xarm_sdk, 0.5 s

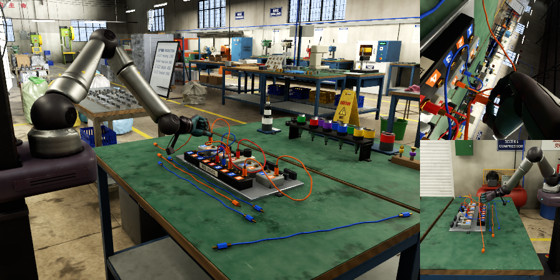R 650 95 156, 90 -29 -31, 31 95 0, 0, tips 18 38 105, 19 54 108, 7 45 63, -10 43 56, -22 42 51. Base. Camera -91 -1014 510, 53 80 -27, 84 -55 0
arm.set_servo_cartesian([650.4, 94.7, 155.9, 179.7, 71.9, 161.7])
arm.set_gripper_position(0)
arm.move_thumb(17.8, 38.2, 105.0)
arm.move_index(18.8, 54.4, 107.6)
arm.move_middle(6.6, 45.2, 62.7)
arm.move_ring(-10.2, 43.4, 55.5)
arm.move_little(-21.9, 41.6, 50.8)
base.move(0.0, 0.0, 0.0)

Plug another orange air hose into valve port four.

arm.set_servo_cartesian([650.6, 94.4, 158.1, 179.6, 71.9, 161.6])
arm.move_thumb(21.4, 61.2, 88.3)
arm.move_index(24.8, 30.5, 88.5)
arm.move_middle(6.6, 44.4, 63.1)
arm.move_ring(-10.4, 43.7, 55.2)
arm.move_little(-21.1, 40.8, 51.3)
base.move(0.0, -0.1, 0.0)
